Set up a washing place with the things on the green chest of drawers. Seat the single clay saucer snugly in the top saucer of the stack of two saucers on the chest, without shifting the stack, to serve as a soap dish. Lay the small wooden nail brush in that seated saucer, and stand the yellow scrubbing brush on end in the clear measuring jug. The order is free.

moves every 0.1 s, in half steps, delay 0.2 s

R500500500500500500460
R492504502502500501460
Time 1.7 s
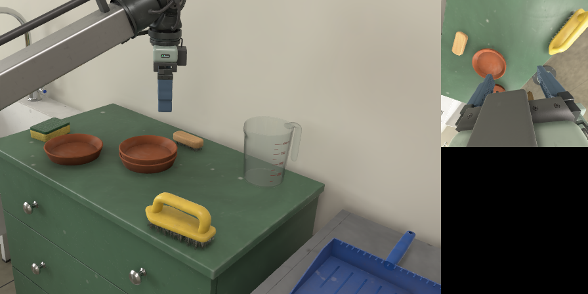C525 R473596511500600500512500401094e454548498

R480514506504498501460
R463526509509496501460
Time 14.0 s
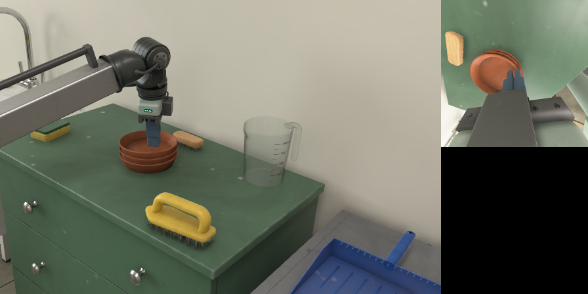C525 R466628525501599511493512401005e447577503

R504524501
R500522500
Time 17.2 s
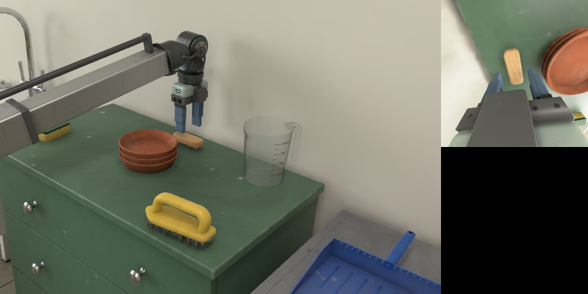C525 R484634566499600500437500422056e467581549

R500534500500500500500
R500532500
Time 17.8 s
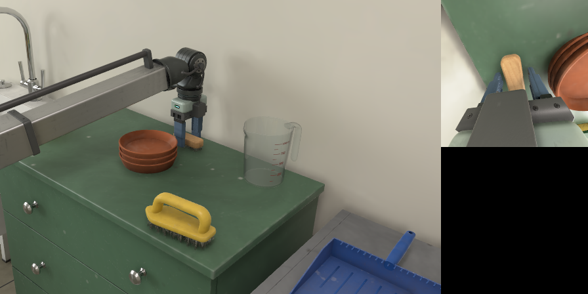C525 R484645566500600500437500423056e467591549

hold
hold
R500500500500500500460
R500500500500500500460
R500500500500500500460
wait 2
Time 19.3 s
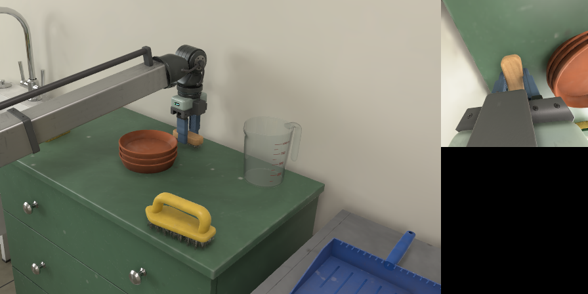C525 R484642566500600500437500422035e466590549

R454424465498492499500
R441442447498490499500
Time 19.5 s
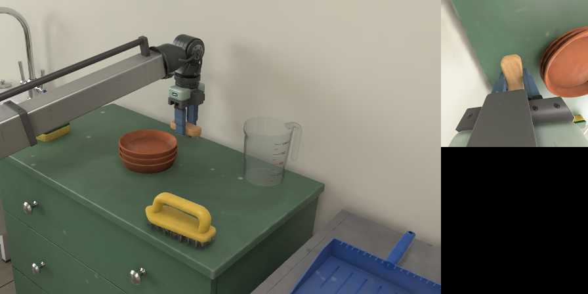C525 R482634564500600500438500421035e465583548

R434464429500492500500
R438488424502494501500
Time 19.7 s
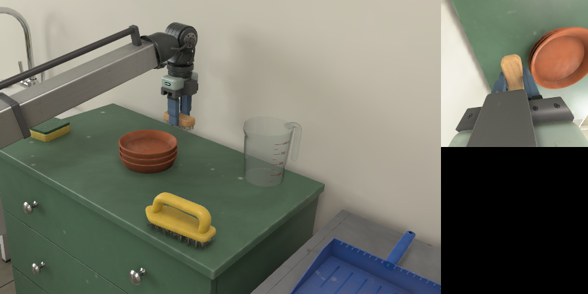C525 R476626560501600500441500419035e460576545

R441502426
R452506438500496500500
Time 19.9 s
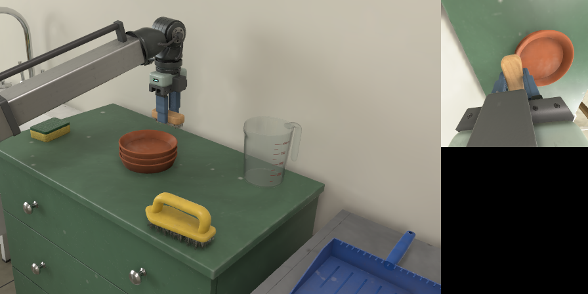C525 R470623552501600500443500418035e453572538

R467506455
R483504475
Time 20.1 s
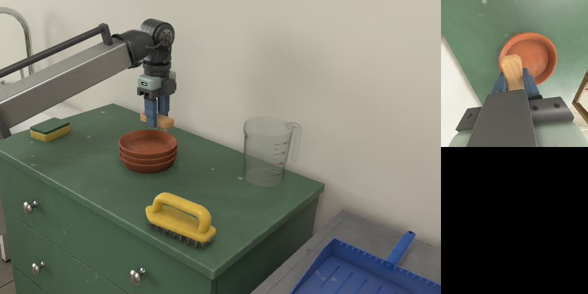C525 R463624545501600500444501417035e447573530

R493502488499500502500
hold
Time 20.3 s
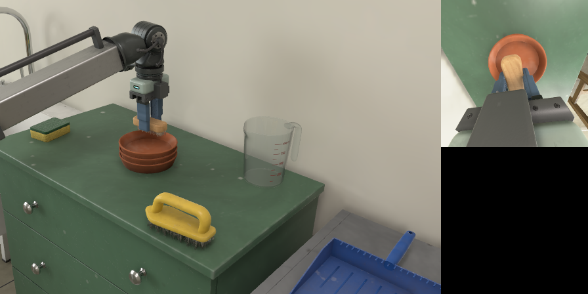C525 R461624541501600500445501416035e443573525

hold
hold
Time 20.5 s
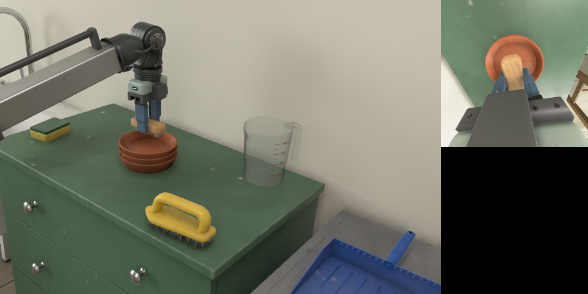C525 R460624540500600500445500416035e442574523

hold
R500514500
R500528500
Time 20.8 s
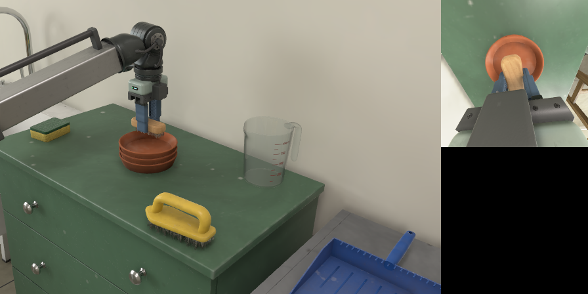C525 R460624540500600500445500416035e443574524

R499538502
R499538502
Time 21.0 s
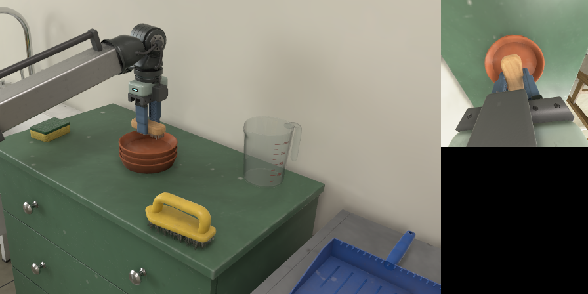C525 R460626540500600500445500416035e443575524

R500534500
R500524500
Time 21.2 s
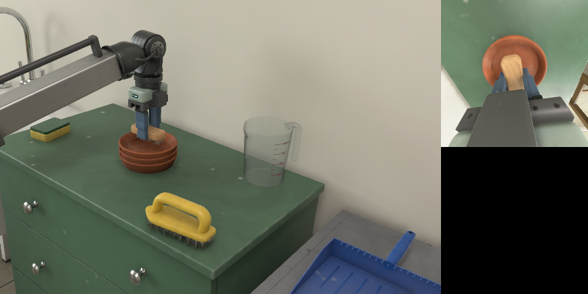C525 R460630540500600500445500416035e443578524

R500512500
hold
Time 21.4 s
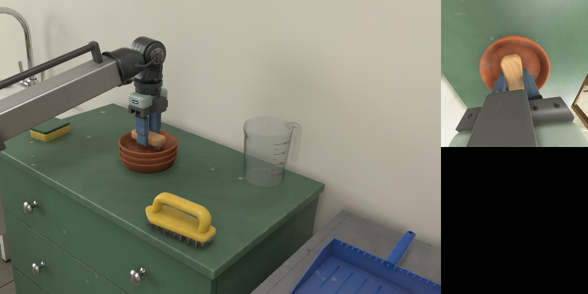C525 R460633540500600500445500416035e442582524

hold
R500500500500500500515
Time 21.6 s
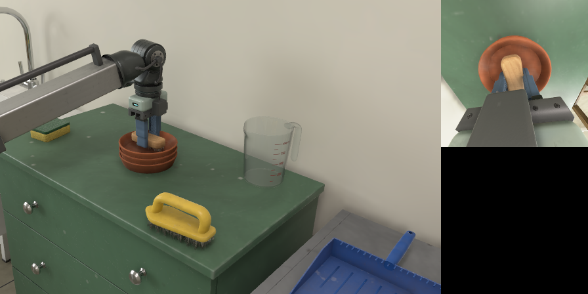C525 R460635540500600500445500416035e442583524

hold
hold
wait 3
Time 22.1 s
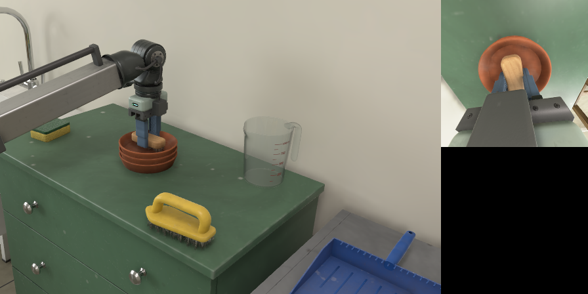C525 R460635540500600500445500416038e442583524

R500498500
R500484500
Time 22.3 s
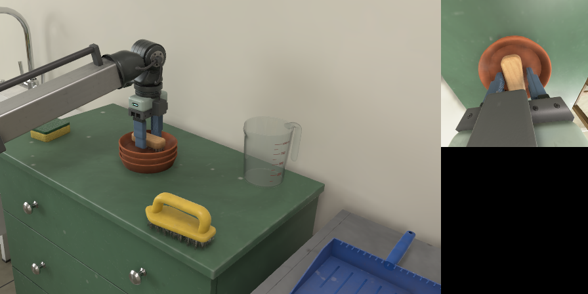C525 R460635540500600500445500416050e442583524

R501468498
R502448494
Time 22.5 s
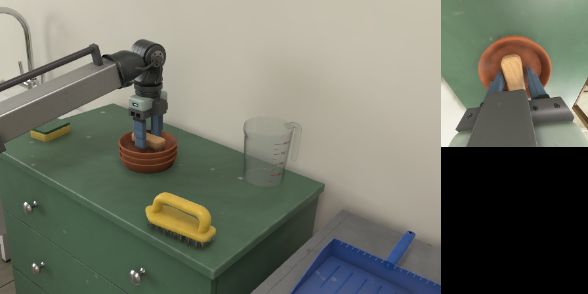C525 R460635540500600500445500416050e442583524

R507440486502500501497
R520452458503500502500
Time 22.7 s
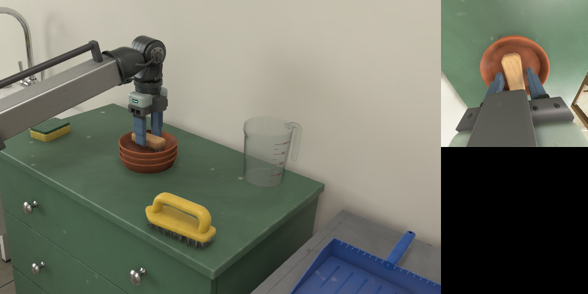C525 R460632540500600500445500416050e443580524

R534476429504500505500
R543494411504500505500
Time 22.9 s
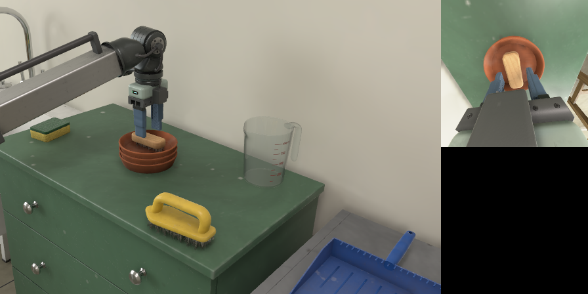C525 R461625539500600500445500416050e443574522

R547496406505500503500
R545498410505500503500
